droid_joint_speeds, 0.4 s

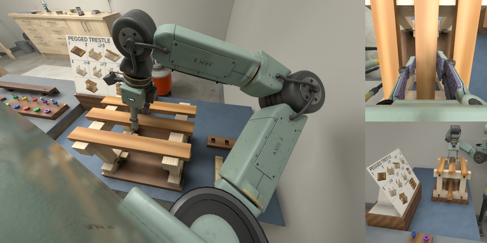R joints 14 108 -56 124 -57 91 9, 386 315 271, -10 24 -97, 93 36 0, 45. Torso joints 607. Base. Head 31 49. Camera 223 41 574, 56 34 -75, 52 -85 0

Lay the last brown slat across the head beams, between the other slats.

[0.01, 0.00, 0.03, -0.01, 0.02, 0.00, -0.02, 0.72, -0.001, 0.000, 0.000, 0.000, 0.00, 0.00]
